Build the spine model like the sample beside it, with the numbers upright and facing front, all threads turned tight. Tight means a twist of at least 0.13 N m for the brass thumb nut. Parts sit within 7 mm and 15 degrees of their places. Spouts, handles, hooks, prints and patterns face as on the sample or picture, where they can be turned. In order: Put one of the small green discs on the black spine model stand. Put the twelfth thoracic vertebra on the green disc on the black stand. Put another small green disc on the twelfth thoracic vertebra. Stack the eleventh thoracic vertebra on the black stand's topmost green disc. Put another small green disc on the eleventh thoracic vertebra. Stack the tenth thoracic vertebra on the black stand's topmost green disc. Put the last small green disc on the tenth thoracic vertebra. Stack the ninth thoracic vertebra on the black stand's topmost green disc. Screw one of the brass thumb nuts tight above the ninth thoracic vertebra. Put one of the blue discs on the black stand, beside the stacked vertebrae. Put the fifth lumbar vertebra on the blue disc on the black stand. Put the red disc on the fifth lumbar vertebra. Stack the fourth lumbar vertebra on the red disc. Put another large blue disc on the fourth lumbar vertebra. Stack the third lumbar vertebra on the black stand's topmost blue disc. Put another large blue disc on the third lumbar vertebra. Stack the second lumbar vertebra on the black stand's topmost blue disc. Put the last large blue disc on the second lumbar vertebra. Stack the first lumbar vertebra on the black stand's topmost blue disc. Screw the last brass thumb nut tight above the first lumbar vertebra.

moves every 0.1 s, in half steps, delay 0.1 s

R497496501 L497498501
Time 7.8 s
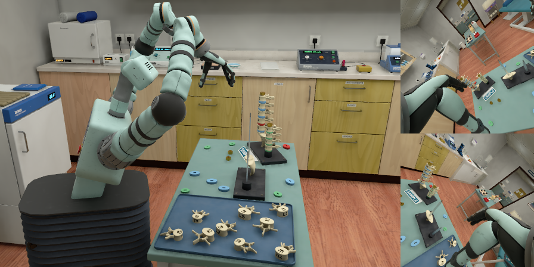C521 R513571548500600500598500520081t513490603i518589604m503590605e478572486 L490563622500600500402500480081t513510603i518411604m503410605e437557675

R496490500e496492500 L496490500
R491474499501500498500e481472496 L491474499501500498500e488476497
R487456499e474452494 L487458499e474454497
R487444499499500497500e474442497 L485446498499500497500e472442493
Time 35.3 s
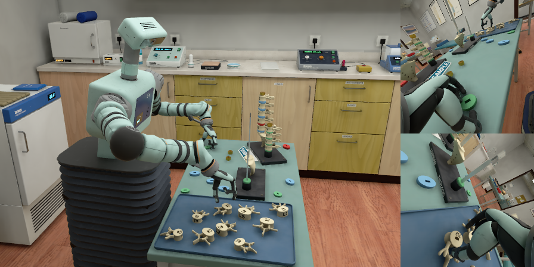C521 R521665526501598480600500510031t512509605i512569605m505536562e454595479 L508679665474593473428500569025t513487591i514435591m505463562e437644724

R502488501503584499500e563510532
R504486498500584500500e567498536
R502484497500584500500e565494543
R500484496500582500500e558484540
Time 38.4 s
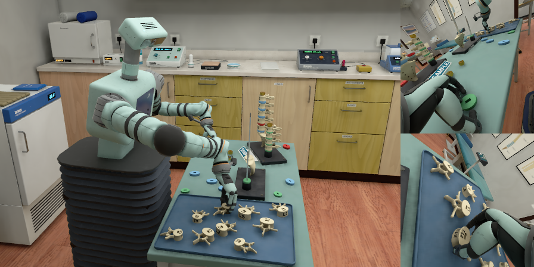C521 R522673525485599493544501410023t512514605i512563606m505536562e477598495 L508679665474593473428500569025t513486590i514435591m505463562e437644724

R499478502500494500500t501517496i502484496m500500497
R499460506499486502500t501518496i502483496
R501444519499464502500t501519496i502482496m500500497
R504436530500440500500m500500497
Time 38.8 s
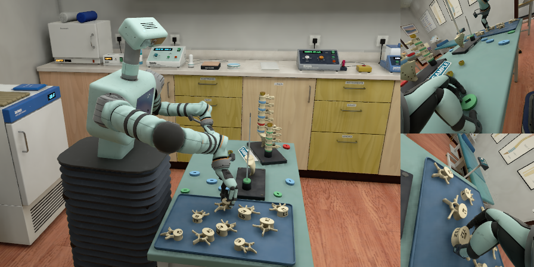C521 R522666527485598491556501417021t512516604i512562605m505536559e475594494 L508679665474593473428500569025t513487590i514435591m505463562e437644724

R505436535500426500500
R507440539500422500500m500500497
R510442543500422500500
R511442545500422500500
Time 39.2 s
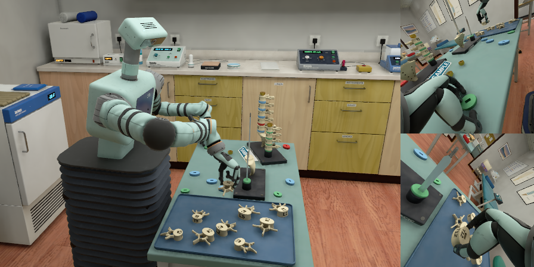C521 R524652536493598484593500462021t512516604i512562605m505537556e469591488 L508679665474593473428500569025t513487590i514435591m505463562e437644724

R515440546503422499500m500500498
R518438545503422499500
R521436547500422500500
R524438546502422501500m500501499
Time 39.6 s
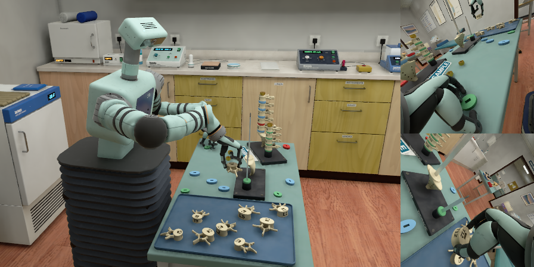C521 R529639546503598482598501522021t512516604i512562605m505537554e465587486 L508679665474593473428500569025t513487590i514435591m505463562e437644724

R529444542503422499500
R532450537503422499500
R534458533502420501500
R537468528502422501500
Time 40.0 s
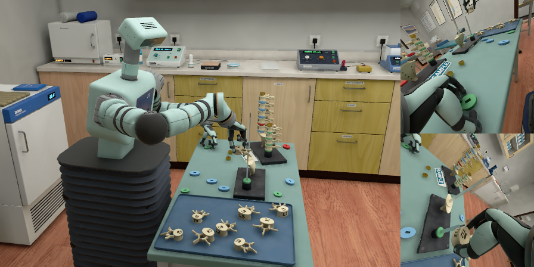C521 R536628555512599488568501574021t512516604i512562605m505537553e467586488 L508679665474593473428500569025t513487590i514435591m505463562e437644724

R532482521503432499500
R526496515501444498500
R516508509501464498500
R505514503501482498500
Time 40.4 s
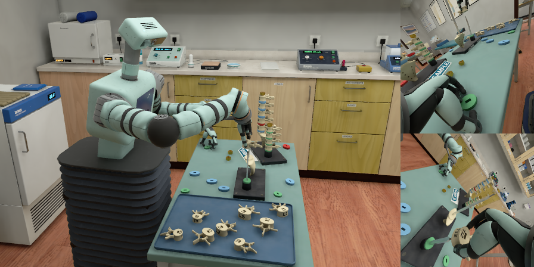C521 R542628559516599495532500595021t512516604i512562605m505537553e474591493 L508679665474593473428500569025t513487590i514435591m505463562e437644724

R500510500
hold
hold
hold
R498500499499502497500
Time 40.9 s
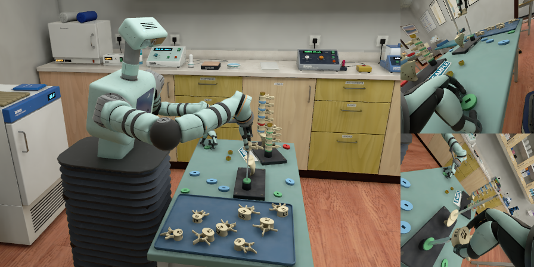C521 R543629559516599495529500596021t512516604i512562605m505537553e475593493 L508679665474593473428500569025t513487590i514435591m505463562e437644724

R500504500498504496500
R500506500
R500508500
R498508499
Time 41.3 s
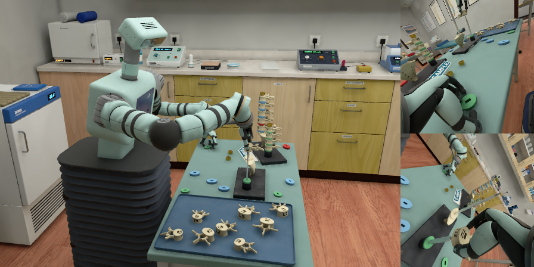C521 R543631559518598494531500595021t512516604i512562605m505537553e475593493 L508679665474593473428500569025t513487590i514435591m505463562e437644724

R497508498
R498508499
R498506499
R497506501
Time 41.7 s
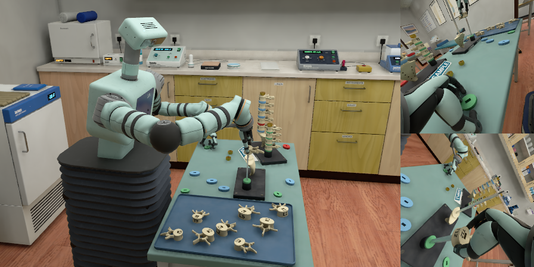C521 R543633559518598494531500595021t512516604i512562605m505537553e474595493 L508679665474593473428500569025t513487590i514435591m505463562e437644724

R497508501
R498508499
R498506499
R497506501
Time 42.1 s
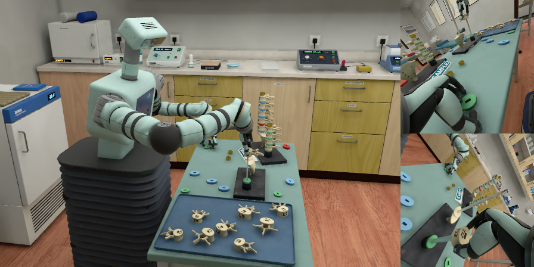C521 R543636559518598494531500595021t512516604i512561605m505537553e474596493 L508679665474593473428500569025t513487590i514435591m505463562e437644724

R498508499
R498504499
hold
hold
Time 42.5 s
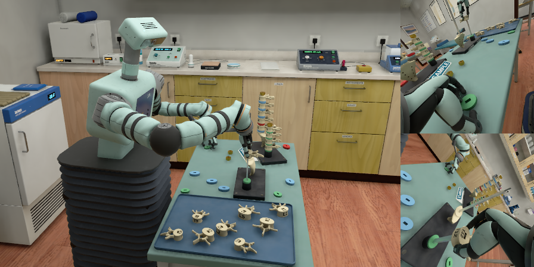C521 R543637559518598494531500595021t512516604i512561605m505537553e474597493 L508679665474593473428500569025t513487590i514435591m505463562e437644724

R498504499501500503500
R498510499501500505500
R500508500504500514500
R501504498508500523500
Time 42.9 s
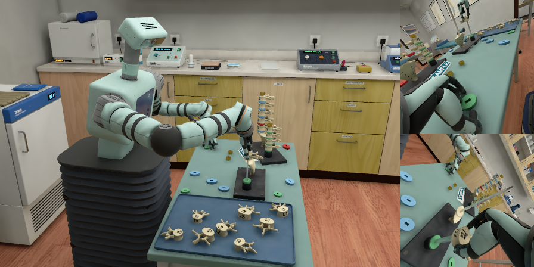C521 R543639559509599496531501595021t512516604i512561605m505537553e475598494 L508679665474593473428500569025t513487590i514435591m505463562e437644724

R502502497511500529500
R504502498511500529500
R503508499508500523500
R501516498506500517500
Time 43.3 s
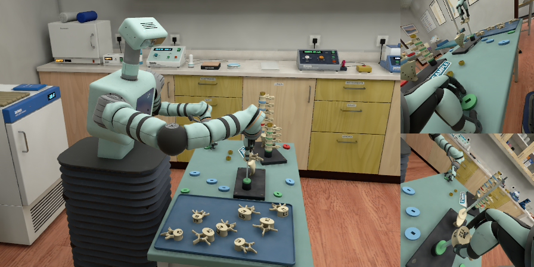C521 R544641559491600503531500595021t513516604i512561605m505537553e480599498 L508679665474593473428500569025t513487590i514435591m505463562e437644724

R498526499503500511500
R498534499501500505500
R499528497503500511500
R501520498507500520500
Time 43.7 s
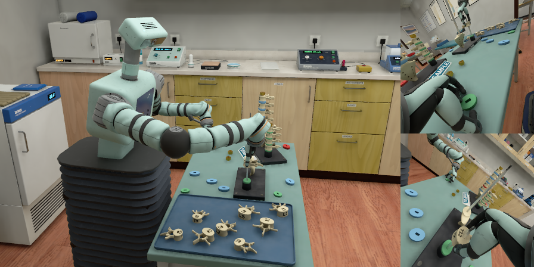C521 R544647559482598505531500595021t512516604i512562605m505537553e482603501 L508679665474593473428500569025t513487590i514435591m505463562e437644724

R503516499508500523500
R501516498507500520500
R498522499505500515500
R498528499502500508500
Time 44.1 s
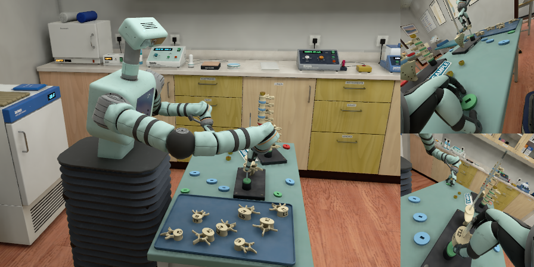C521 R544652559468594510531500595021t512516605i512561605m505537553e485606507 L508679665474593473428500569025t513487590i514435591m505463562e437644724

R498536499500500504500e504532516
R498540499 Lt500499500
R498530499
R497516501
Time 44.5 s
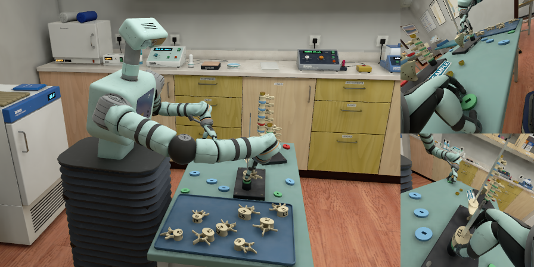C521 R544660559466593511531501595021t513516605i512561605m505537553e485612509 L508679665474593473428500569025t513486590i514435591m505463562e437644725

hold
R497500498
hold
hold
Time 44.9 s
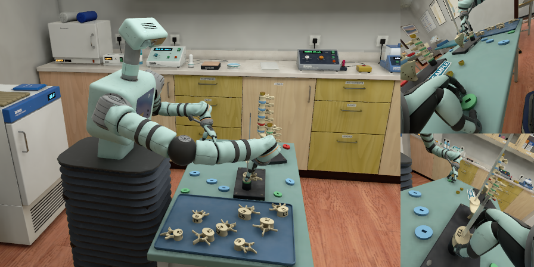C521 R544661559466593510531501595021t512516605i512561605m505537553e485612509 L508679665474593473428500569024t514486590i514435591m505463562e437644725

R498498499502500501500t500514497i502486497 L498498499499500502500t500498500i500503500
Rt500505499i501495499 Lt501493500i501508500
R498498499501500503500t500499500i500501500 Lt500495500i500502500
Rt500499500 Li500503499m500500499
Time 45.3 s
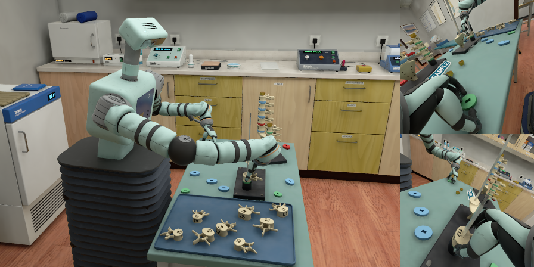C521 R544661559465593511531500595023t512515604i512562605m505537553e486613510 L508680665473592472428500569018t514482590i514440591m505463562e437644725

Rt500498500i500502500 Lt500497499i500503499m500500497
R497494498t500498500i500502500
R497482494499502497500t500495500i500506500m500500501 Lm500500497
R499468486t500496500m500499505 L497494498t500497500i500503500m500500497
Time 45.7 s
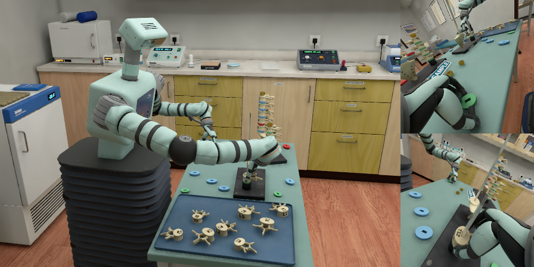C521 R544660558465593511531500595027t512512605i512565605m505537553e485612509 L508680665473592472428500569015t514480590i514441591m505463559e437644725

R504462458500506496500t500498500i500503500m500499506 L501480491i500504499
R510466427499510495500i501501500m500499506 L506464478501500498500t501496499i501504499m500500497
R506482402497514494500m500500505 L514448448501498498500t501495499i501505499e554498503
R497498385497516494500 L525436417500496500500m500500498e585504494
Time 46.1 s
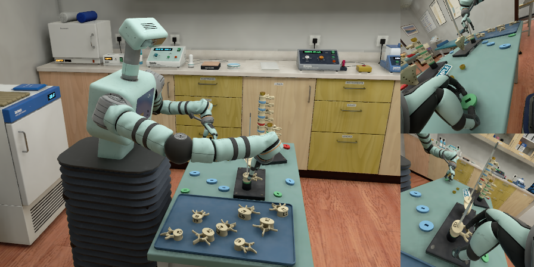C521 R546654544470595512538500592030t512510604i513569605m505536560e481608502 L510673659474593473427500569014t514479590i514442591m505463556e443643726

R484506380498516492500 L530436400500496500500t500494498i501506498m500500498e609506484
R473510383496516491500 L530442393500496500500t500493498i501507498m500500498e619510470
R465512385493516492500 L529444390498494499500t500492497i501508497e624512454
R460510386493516492500 L528446389498492499500t500491497i501509497m500499498e624508438
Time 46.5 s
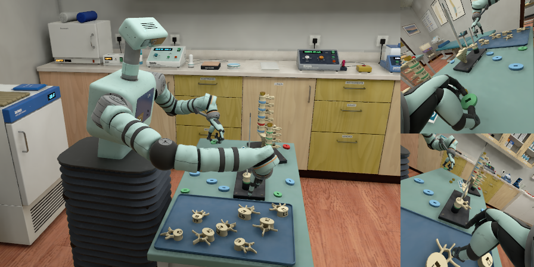C521 R542657517478597513549500587030t512510604i513569605m505536562e470608490 L517660636475593472425500566014t514479590i514442591m505463554e469644720

R456508389493516492500 L524448387498492499500t501490496i501510496e621506422
R453506390493514492500 L522448386498490499500e613502409
R458502390493516492500 L519448384498488499500e606494397
R464498396495516493500 L514448384498486499500e597486390
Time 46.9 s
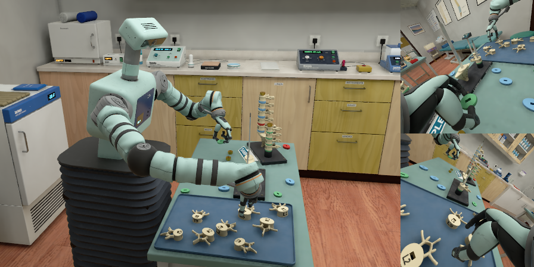C521 R533659492486598511560500580030t512510604i513569605m505536562e456607482 L522650611478593471420500560014t514479590i514442591m505462552e495644701

R472502412496514495500 L512450384498482499500e584482383
R481506433495512497500 L513452385498480499500e571474377
R488512461497508498500 L520452387497476501500e559466375
R495516485e508520507 L528452389498472499500e545462376
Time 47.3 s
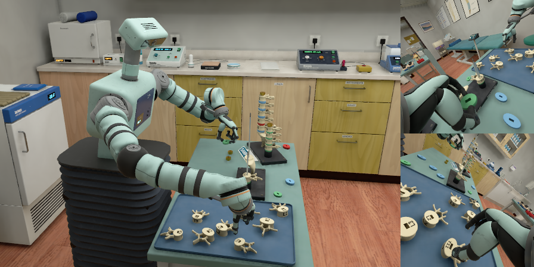C521 R529661476490599510567500574030t512510604i513569605m505536562e453607480 L527639585482593467412500547014t514479590i514442591m505462552e512637675

R497510498e509518508 L540458396498468499500e530460381
Re507508504 L551466405498468499500
L552480422498470499500
R500494504500502500500 L548492442498476499500
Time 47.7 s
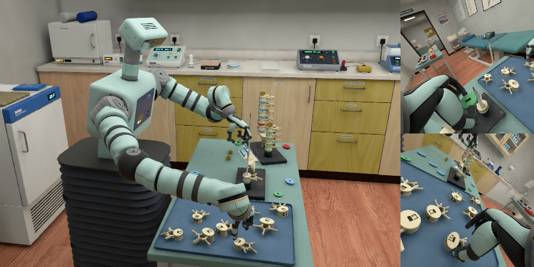C521 R528663475490599509567500574030t512510604i513569605m505536562e453609480 L538633564490593464403500525014t514479590i514442591m505462552e517628651

L532504465498484499500
L514512485498492499500
L505508496
hold
